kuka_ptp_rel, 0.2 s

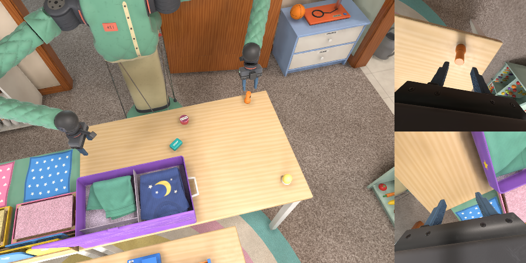R joints 74 59 -85 124 -102 87 -11, 615 -249 954, 0 0 -100, 97 -24 0, 69. L joints 77 109 -105 133 66 -54 30, 410 597 896, 25 0 -97, 0 100 0, 52. Torso joints 730. Base. Camera 1317 193 2048, -52 6 -85, 19 98 -5

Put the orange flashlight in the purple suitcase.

L: PTP_REL {A1 -0.71, A2 -1.14, A3 -1.08, A4 -0.61, A5 -1.47, A6 1.30, A7 1.28}
L: GRIP(47.6)
